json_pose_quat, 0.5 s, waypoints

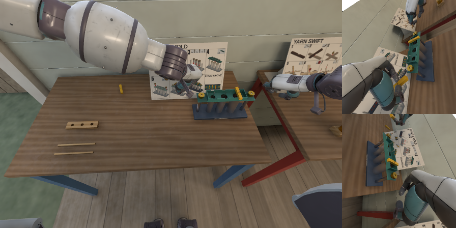R 557 -517 175, 34 -33 -88, 71 71 0, 8, tips 24 38 133, 26 78 135, 9 54 93. L 583 -91 203, 24 16 -96, -62 78 -2, 1, tips 25 -43 133, 27 -72 135, 9 -56 79. Base. Head -3 55. Camera 104 -4 694, 57 -3 -82, -5 -100 0
{"right": {"position": [0.557, -0.517, 0.175], "rotation": [0.227, 0.370, 0.896, -0.093], "gripper": 0.008, "thumb": [0.024, 0.038, 0.133], "index": [0.026, 0.078, 0.135], "middle": [0.009, 0.054, 0.093]}, "left": {"position": [0.583, -0.091, 0.203], "rotation": [0.139, -0.329, 0.933, 0.037], "gripper": 0.001, "thumb": [0.025, -0.043, 0.133], "index": [0.027, -0.072, 0.135], "middle": [0.009, -0.056, 0.079]}, "base": [0.000, 0.000, 0.000], "head": [-0.053, 0.961]}

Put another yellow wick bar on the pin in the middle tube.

{"right": {"position": [0.557, -0.517, 0.174], "rotation": [0.226, 0.370, 0.896, -0.092], "middle": [0.009, 0.054, 0.092]}, "left": {"position": [0.560, -0.230, 0.202], "rotation": [0.143, -0.122, 0.982, -0.004], "gripper": 0.000, "thumb": [0.025, -0.047, 0.131], "index": [0.028, -0.067, 0.133]}, "head": [-0.053, 0.960]}
